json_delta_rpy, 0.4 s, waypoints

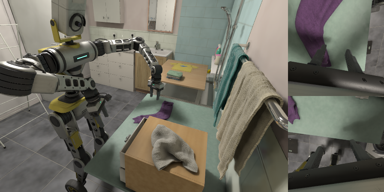R 325 -136 963, 27 10 -96, 33 -94 0, 73. L 469 277 925, 0 0 -100, -93 38 0, 51. Base. Camera 733 -630 1466, -31 81 -50, 92 38 4

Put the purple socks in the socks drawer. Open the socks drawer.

{"right": {"position": {"x": 66.3, "y": -36.3, "z": -27.2}, "rotation": {"roll": 3.4, "pitch": -9.9, "yaw": -0.3}}, "left": {"position": {"x": 23.9, "y": -18.5, "z": -10.0}, "rotation": {"roll": 0.0, "pitch": 0.0, "yaw": 23.5}, "grip": 0.49}, "base": {"forward": -0.1, "left": 0.0, "turn_left": 0.0}}
